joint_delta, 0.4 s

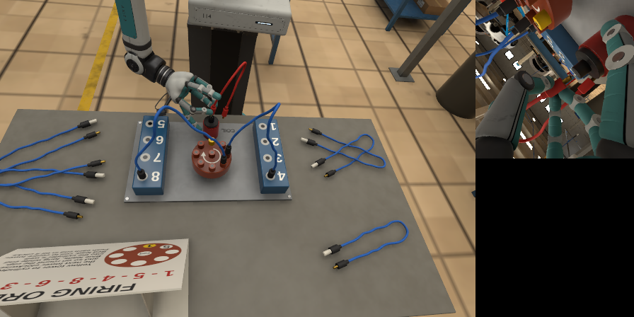R joints 41 51 127 -108 -73 -90, 423 -13 936, 38 87 -31, -92 39 -4, 12, tips 0 -15 146, 89 -29 145, 8 11 145, -7 11 144, -89 -29 145. Torso joints 755. Base. Camera 988 10 1537, -54 9 -84, -2 99 12

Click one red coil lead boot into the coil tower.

R498503500502501497488t499526482i500500500m498481490r504477485l499500499 B500500500
